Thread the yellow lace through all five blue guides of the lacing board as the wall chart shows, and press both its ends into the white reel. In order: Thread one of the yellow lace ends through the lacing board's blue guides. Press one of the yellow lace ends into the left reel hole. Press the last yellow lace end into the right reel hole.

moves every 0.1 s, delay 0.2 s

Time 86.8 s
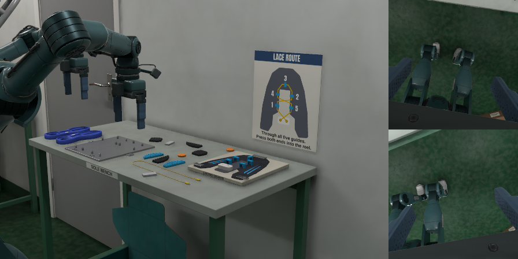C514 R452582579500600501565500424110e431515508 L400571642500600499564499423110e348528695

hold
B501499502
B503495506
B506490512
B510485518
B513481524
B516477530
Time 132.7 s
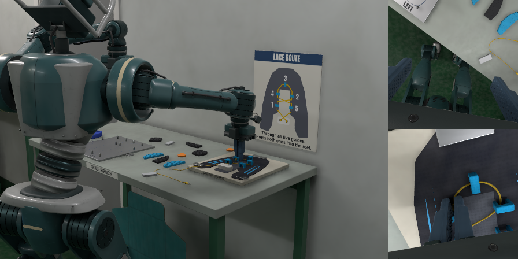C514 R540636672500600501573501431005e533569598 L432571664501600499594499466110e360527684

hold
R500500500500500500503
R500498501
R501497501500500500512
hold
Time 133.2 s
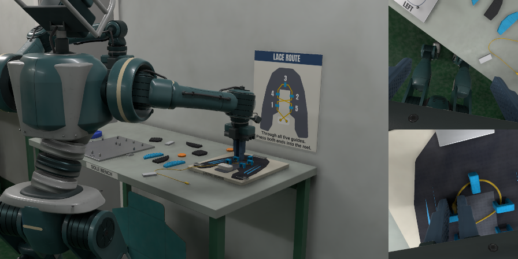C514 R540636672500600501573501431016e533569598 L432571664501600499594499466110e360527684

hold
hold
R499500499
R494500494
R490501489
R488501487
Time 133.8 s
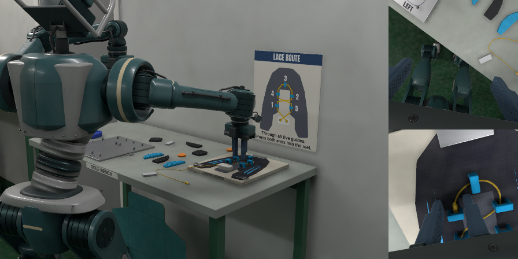C514 R540635673500600501573501431028e533569598 L432571664501600499594499466110e360527684

R488501488e504494488
R492501492e502497494
Re501498499
R500501499499500500500
hold
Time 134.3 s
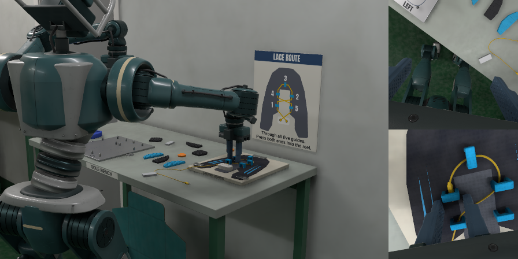C514 R534636667500600501573501431028e535568592 L432571664501600499594499466110e360527684

R500500500500500500494
R500501500
R500503500500500500486
hold
hold
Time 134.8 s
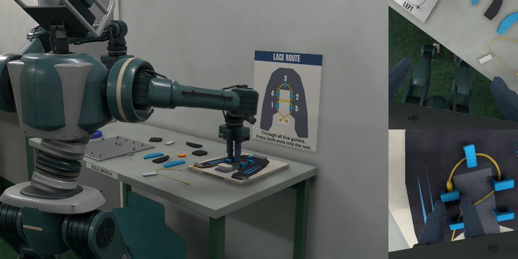C514 R534636667500600501573500431022e535568592 L432571664501600499594499466110e360527684

hold
R500500500500500500488
hold
hold
hold
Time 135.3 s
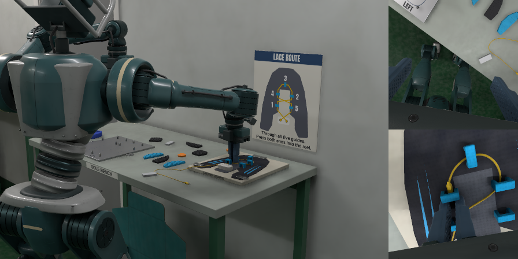C514 R534637667500600500573500431004e535568593 L432571664501600499594499466110e360527684

R500500500499500501500
R497498497496500505500
R494496495492500508500
R495494495486500513500
R496493496482500517500
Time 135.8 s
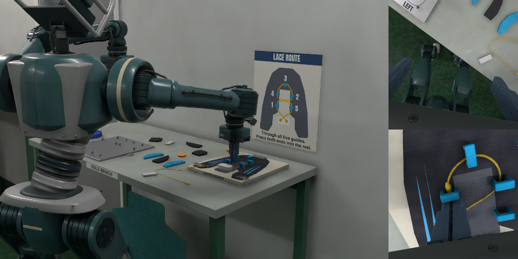C514 R534636666497600498573501431002e535568593 L432571664501600499594499466110e360527684

R496492497482500518500
R496491497484500515500
R495492495493500506500
R494495491502499497500
R498498483509494492500
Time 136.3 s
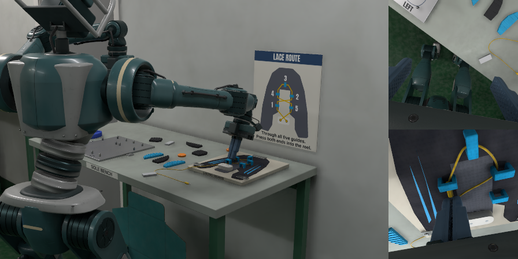C514 R532633664470590469573501431002e528570610 L432572664501600499594499466110e360527684

R502501476513489490500
R504503474514487489500
R504504475515488490500
R502510485515492490500
R500515495514497491500
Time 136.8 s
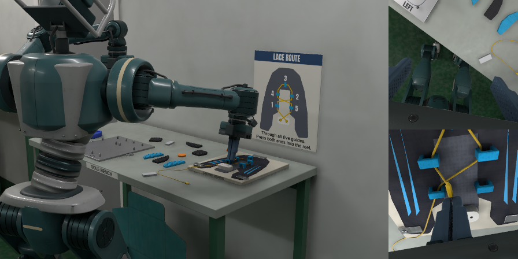C514 R531632655486597482581500442002e536567590 L432571664501600499594499466110e360527684

R499512500508500495500
R500506500503500498511
hold
hold
hold
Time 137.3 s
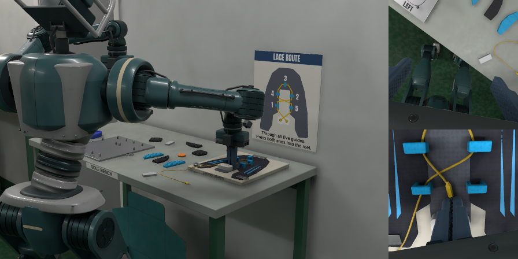C514 R532636651500600500585500448002e538566577 L432571664501600499594499466110e360527684

R500501503501500500500
R507499514505500497500
R515496525508500495500
R512496519506500496500
R504498507
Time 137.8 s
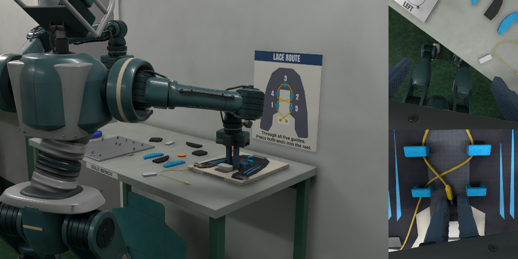C514 R533636653502600504585500448013e538566577 L432571664501600499594499466110e360527684

hold
hold
R500502500500505500500
R500503500501508500500
R500502500501506500500
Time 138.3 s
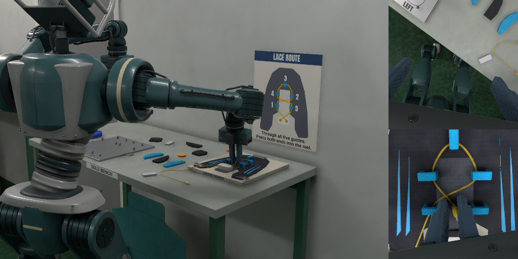C514 R536635658505599509585500448013e538566579 L432571664501600499594499466110e360527684

R500501499500503500487
hold
hold
hold
R500499500
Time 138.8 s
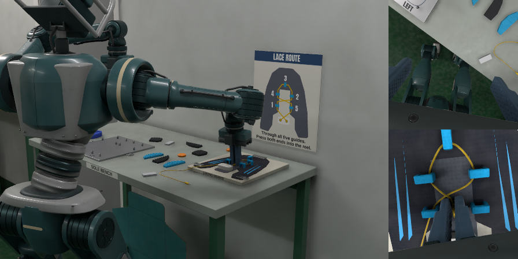C514 R536636658506599509580501441006e538566579 L432571664501600499594499466110e360527684

R500490500504499497500
R502481500509500494500
R510482497509502493500
R518489495507504494500
R523493495506506495500
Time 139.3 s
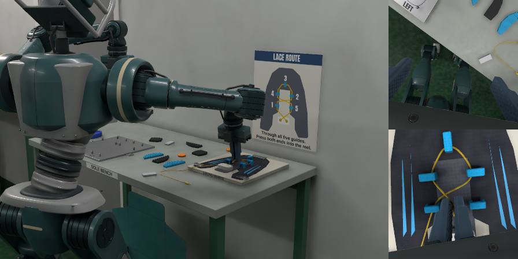C514 R537631658512598517580501441005e538565575 L432571664501600499594499466110e360527684

R523494494506506495500
R523493494506505495500
R521494495506505495500
R508503501506504494500
R495512508506501494500
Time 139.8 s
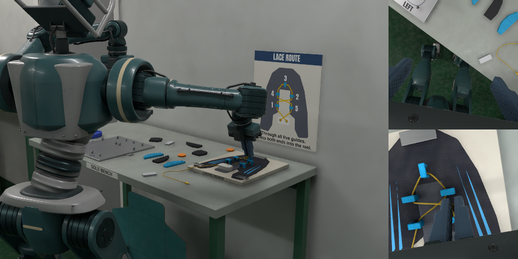C514 R549627655523594527574501433005e538562567 L432571664501600499594499466110e360527684

R491514509504500496500
R494511505
R498507502
hold
hold
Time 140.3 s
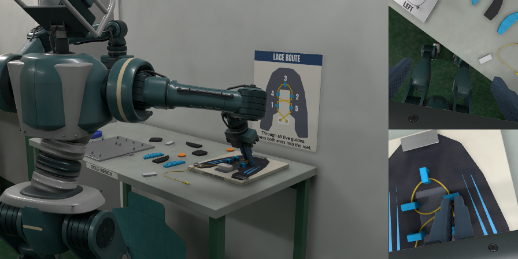C514 R547632657530590532573501431005e538564566 L432571664501600499594499466110e360527684

hold
R497501498500499501500
R495503496498499502500
R495505495494500506500
R496506495490500510500
R496505496485500514500
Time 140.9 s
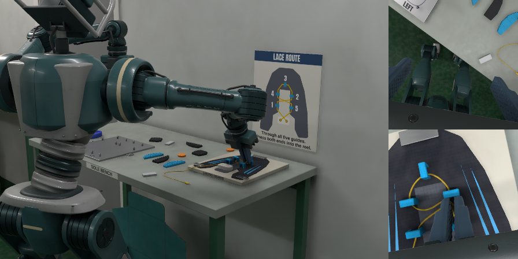C514 R546633656527591531573501432005e538564566 L432571664501600499594499466110e360527684

R495504496482500517500
R495503496484500515500
R496501497489500511500e499500519
R498500498494500506500
R499500499498500502510
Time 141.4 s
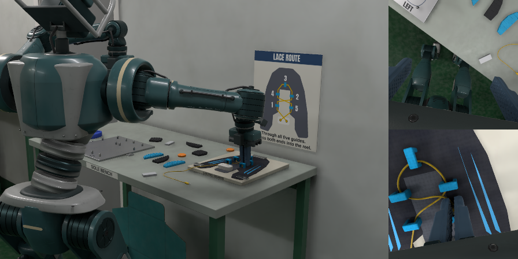C514 R544636654503600504573501431005e538566577 L432571664501600499594499466110e360527684

R500500500500500500507
R500500500
hold
R500500500500500500503
R500498500
R500497500500500500512
